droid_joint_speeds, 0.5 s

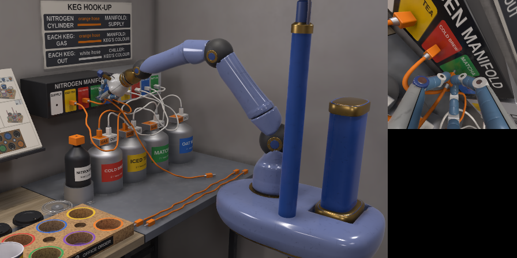R joints -19 32 -17 80 5 9 71, 790 73 342, 86 1 -50, 21 -91 35, 6, tips 0 -12 146, 3 3 141, -11 11 146. Torso joints 581. Base. Camera -568 1346 702, 56 -79 -26, -81 -58 2

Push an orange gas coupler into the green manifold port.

[0.00, 0.06, 0.00, -0.01, 0.01, -0.12, 0.01, 0.89, 0.000, 0.012, -0.009, -0.014, -0.008, -0.013, 0.014, -0.008, -0.015, 0.000, 0.000, 0.000, 0.000]
